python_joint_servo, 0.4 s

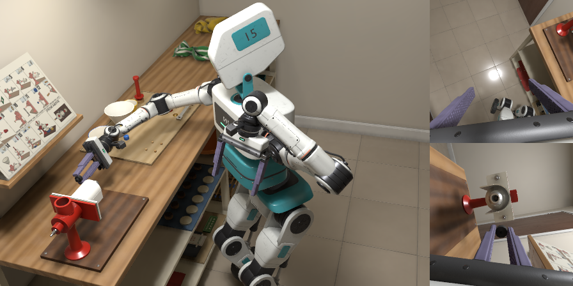R joints 59 48 -61 84 -41 17 -141, 691 -137 173, 69 72 -6, 27 -18 94, 27. L joints 165 75 -108 119 -58 115 -100, 297 344 323, 30 0 -96, 48 -86 15, 128. Torso joints 325. Base. Camera 809 1389 1264, -33 -76 -56, -89 44 -7
right.servo_j([1.027, 0.833, -1.065, 1.464, -0.715, 0.294, -2.463])
right.gripper.move(0.027)
left.servo_j([2.872, 1.306, -1.882, 2.077, -1.004, 2.011, -1.753])
left.gripper.move(0.128)
torso.move(0.325)
base.move(0.000, 0.000, 0.000)

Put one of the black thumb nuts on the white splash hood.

right.servo_j([1.038, 0.544, -0.978, 1.190, -0.770, 0.320, -2.622])
right.gripper.move(0.000)
